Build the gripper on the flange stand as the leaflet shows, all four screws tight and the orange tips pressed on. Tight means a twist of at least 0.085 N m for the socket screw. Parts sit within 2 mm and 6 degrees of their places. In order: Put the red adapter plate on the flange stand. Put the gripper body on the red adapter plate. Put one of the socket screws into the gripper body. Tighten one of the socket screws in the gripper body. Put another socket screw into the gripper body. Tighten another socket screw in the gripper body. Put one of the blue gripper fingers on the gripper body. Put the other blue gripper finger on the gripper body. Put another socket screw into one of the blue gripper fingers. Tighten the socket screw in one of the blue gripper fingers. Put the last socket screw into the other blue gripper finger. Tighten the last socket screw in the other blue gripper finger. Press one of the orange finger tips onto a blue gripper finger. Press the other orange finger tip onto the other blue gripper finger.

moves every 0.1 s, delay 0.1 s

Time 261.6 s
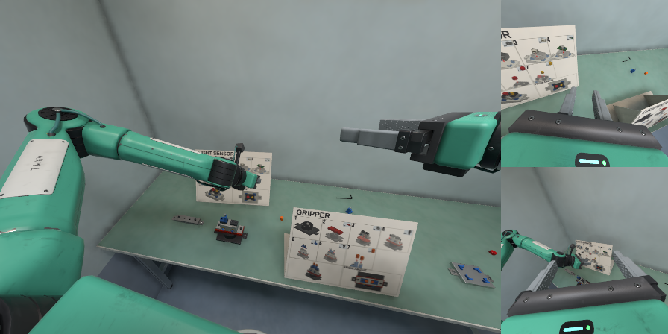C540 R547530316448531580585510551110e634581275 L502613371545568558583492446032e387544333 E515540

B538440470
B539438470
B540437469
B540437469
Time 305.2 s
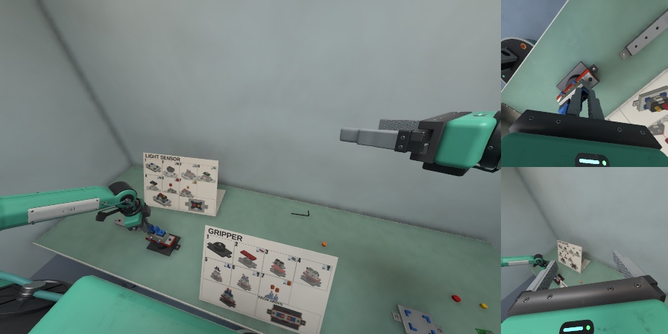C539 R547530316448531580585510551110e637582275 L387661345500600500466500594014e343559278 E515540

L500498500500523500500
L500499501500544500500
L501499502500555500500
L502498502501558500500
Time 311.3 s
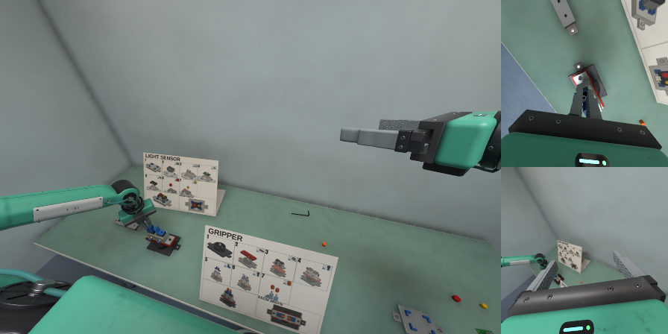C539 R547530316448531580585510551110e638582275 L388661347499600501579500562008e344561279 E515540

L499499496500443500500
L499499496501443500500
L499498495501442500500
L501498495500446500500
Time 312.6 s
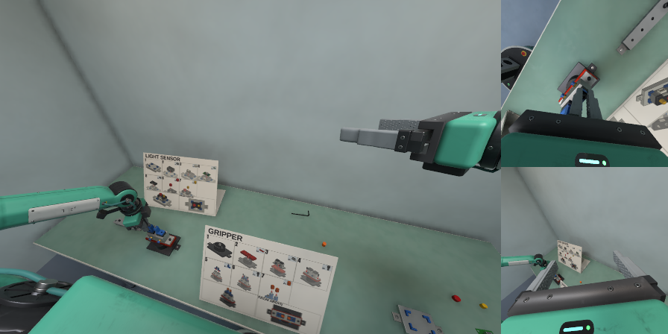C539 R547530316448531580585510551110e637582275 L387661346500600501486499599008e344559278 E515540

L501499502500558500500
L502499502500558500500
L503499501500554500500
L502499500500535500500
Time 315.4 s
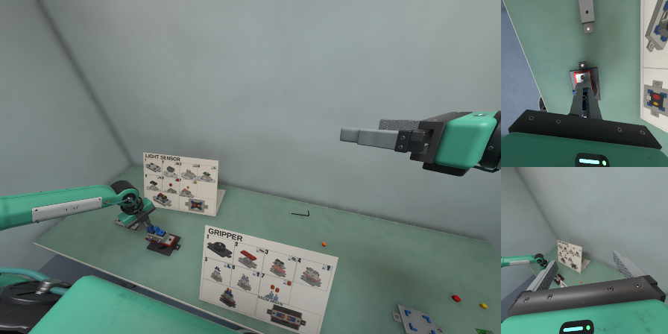C539 R547530316448531580585510551110e638582275 L388661347499600500565500576008e344560279 E515540

hold
L501498499500502499500
hold
hold
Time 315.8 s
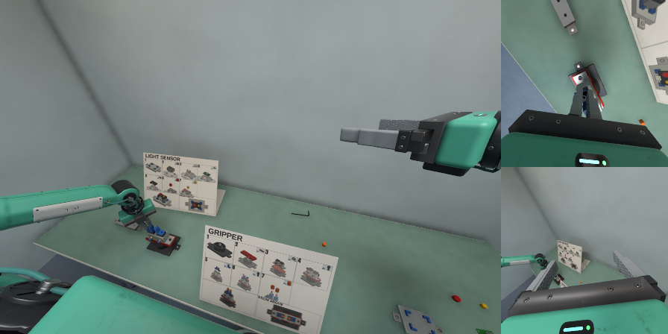C540 R547530316448531580585510551110e638582275 L388661347500600500579500561008e344561279 E515540

hold
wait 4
L500497497500477500514
L499497496500454500505
L500498495501443501500
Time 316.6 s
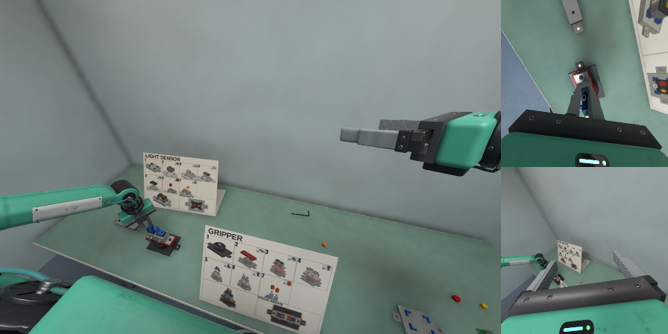C540 R547530316448531580585510551110e638582275 L388661347500600500564500577022e344560279 E515540

L500499495501442501500
L500499495500442500500
L500499496500446500500
L501499497500466500500
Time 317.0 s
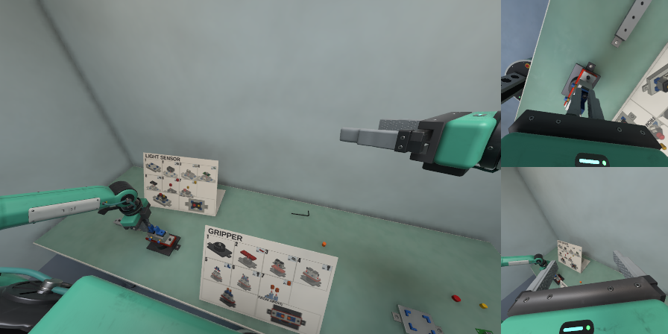C539 R547530316448531580585510551110e637582275 L387661345500600500486499599013e344559278 E515540

L501499498500487500500
hold
hold
hold
hold
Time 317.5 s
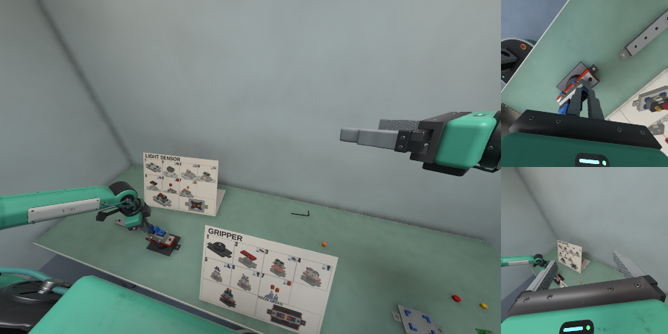C539 R547530316448531580585510551110e637582275 L388661345499600500466500594013e344559278 E515540

L500499500500523500487
L500499501500546500500
L501499502500557500500
L502499502500558500500
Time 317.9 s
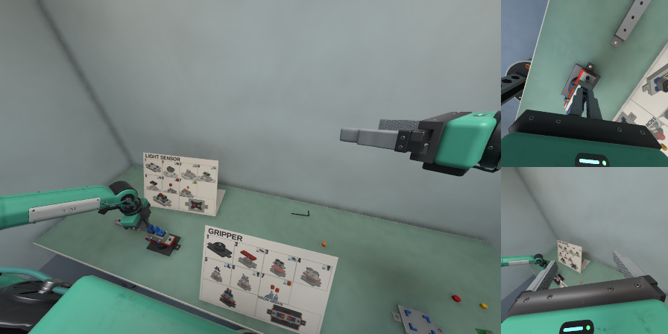C540 R547530316448531580585510551110e637582275 L387661346499600500507500600008e344559278 E515540

L503498501500558500500
L504498501500554500500
L503498500500535499500
hold
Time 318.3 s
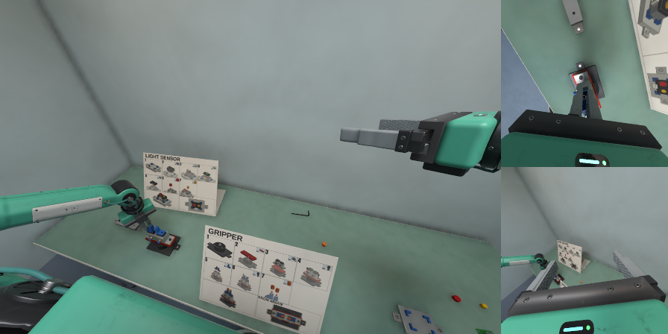C540 R547530316448531580585510551110e638582275 L388661347499600501576501565008e344560279 E515540

L501499498500502500500
hold
hold
L501499498500476500515
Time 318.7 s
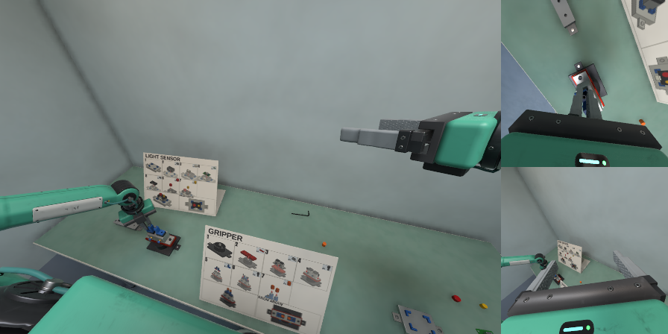C540 R547530316448531580585510551110e638582275 L388661347499600501579500561008e344561279 E515540

L500499497500453500505
L499499496500443500500
L499498495501442500500
L500499495501442500500
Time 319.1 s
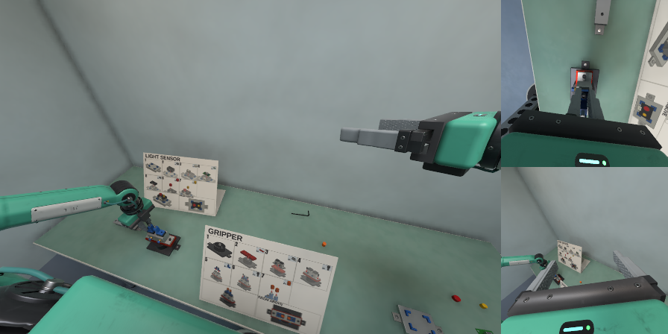C539 R547530316448531580585510551110e637582275 L388661346500600500527500596013e344560279 E515540

L500499495500446500500
L501499496500465500500
L501498498
hold
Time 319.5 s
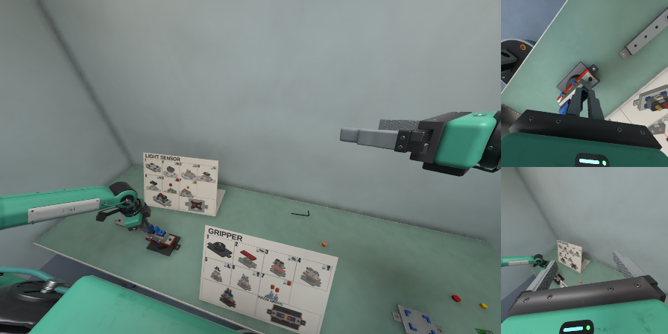C539 R547530316448531580585510551110e637582275 L388661345500600501465499594013e344558278 E515540

hold
L500499500500523500487
L500499502500547500500
L501499502500558500500
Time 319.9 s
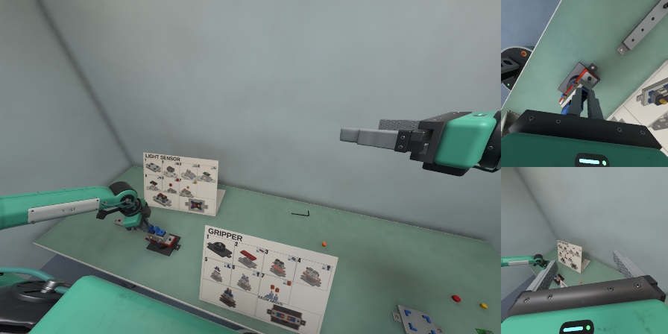C539 R547530316448531580585510551110e637582275 L387661346500600501486499599009e344559278 E515540

L502499502500558500500
L503499502500558500500
L503499501500554500500
L502499500500534500500
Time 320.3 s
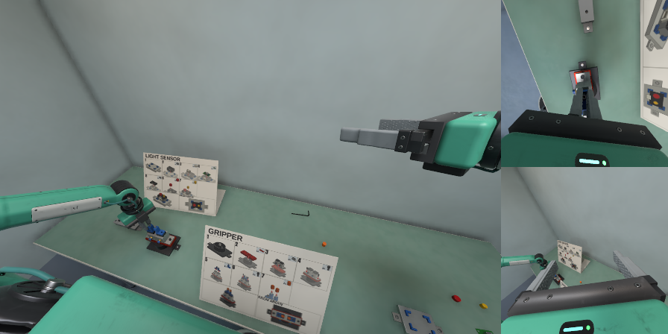C539 R547530316448531580585510551110e638582275 L388661347499600500565500576008e344560279 E515540

L502499499500513500500
hold
hold
L500499498500477500515
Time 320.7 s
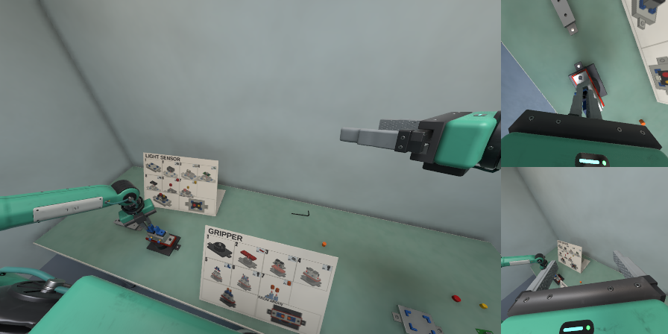C539 R547530316448531580585510551110e638582275 L388661347499600500579501562008e344561279 E515540

L499499497501453500505
L498499496501443500500
L499498495500442500500
L500499495500442500500
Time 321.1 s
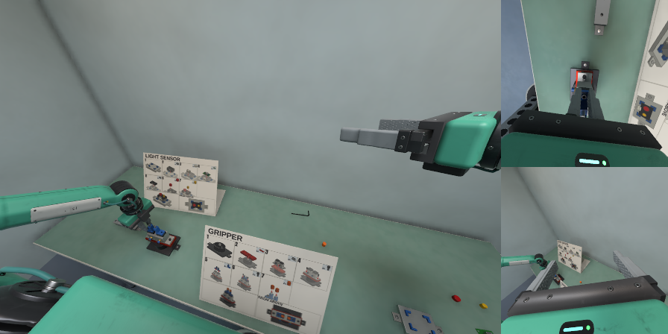C539 R547530316448531580585510551110e637582275 L387661346499600501527500596013e344560278 E515540

L501499496500446500500
L501499497500466500500
L501498498500487500500
hold
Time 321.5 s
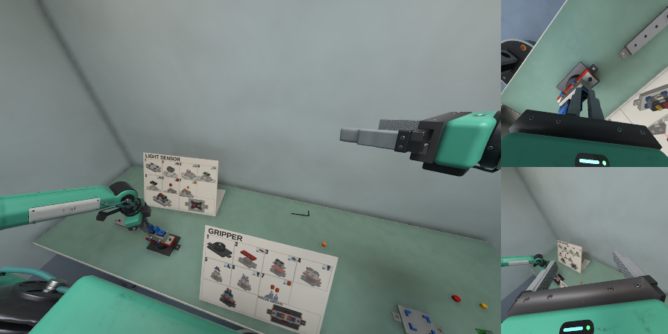C539 R547530316448531580585510551110e637582275 L388661345500600500466500594013e344559278 E515540

hold
L500499500500523500487
L500499502500547500500
L501499502500557500500
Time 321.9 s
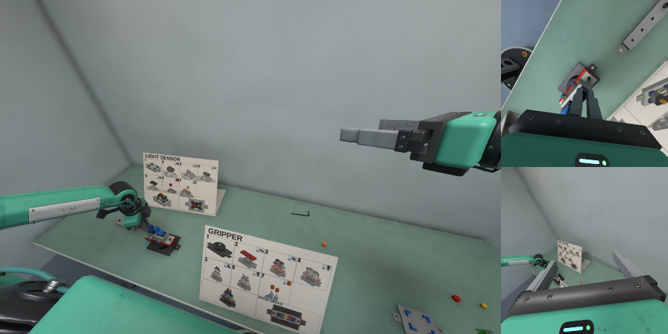C539 R547530316448531580585510551110e637582275 L387661346500600500486500599009e344559278 E515540

L502499502500558500500
L503499502500558500500
L503499501500554500500
L503499500500535499500
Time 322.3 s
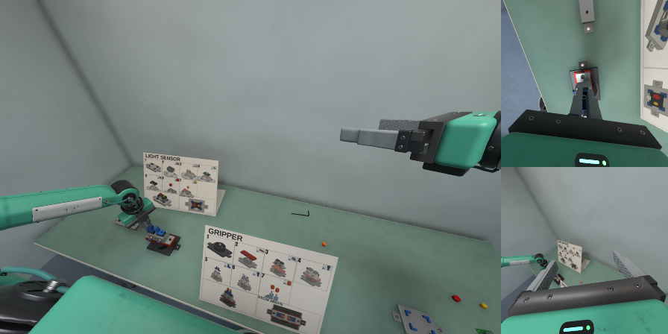C539 R547530316448531580585510551110e638582275 L388661347499600500564501576008e344560279 E515540

hold
hold
L501499498501500500500
hold
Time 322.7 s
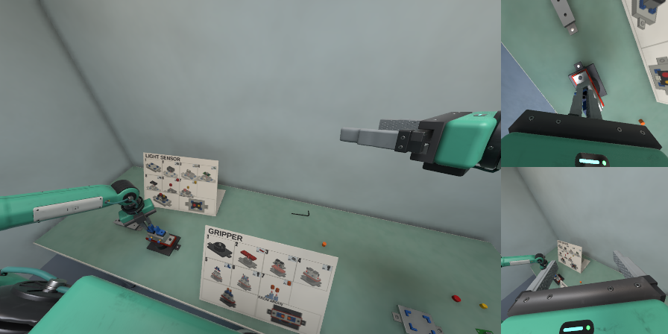C539 R547530316448531580585510551110e638582275 L388661347500600500579500562008e344561279 E515540

L501499498500500500500
hold
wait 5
L501499499500500500514
L501499499500500500505
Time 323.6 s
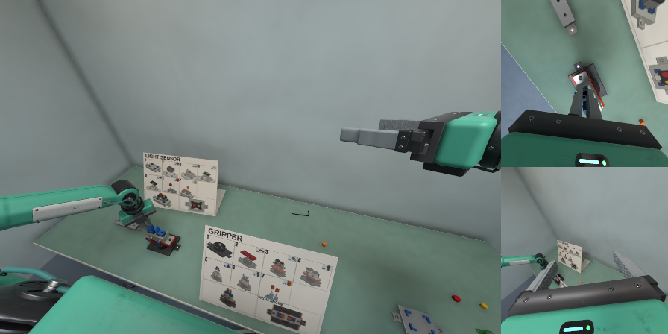C540 R547530316448531580585510551110e638582275 L388661347499600501579500561008e344561279 E515540

hold
hold
L500498499500499500500
L499498498501483500500
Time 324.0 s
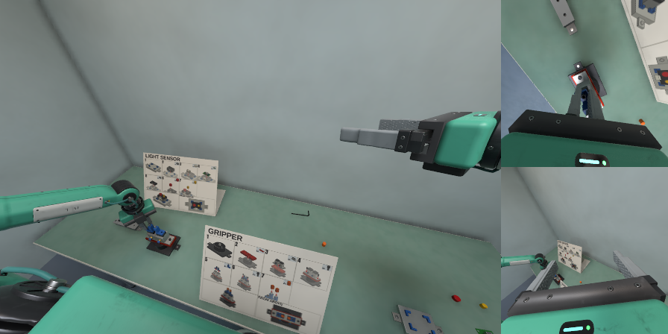C539 R547530316448531580585510551110e637582275 L388661347500600501579500561013e344561279 E515540

L498499496501459500500
L499499495500444500500
L500499495500441500500
L500499497500457500500
